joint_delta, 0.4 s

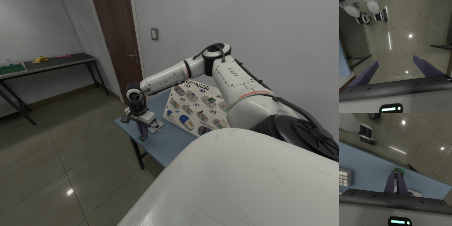R joints 107 53 -121 105 -85 70 -52, 449 -283 86, 1 -1 -100, 98 17 1, 9. L joints 135 33 -120 58 -57 107 -160, 519 319 420, 0 0 -100, 0 100 0, 128. Torso joints 372. Base. Head -52 40. Camera 122 -67 551, 47 -61 -64, -79 -61 0

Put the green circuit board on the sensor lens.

R498508501481503503484497 B500500500
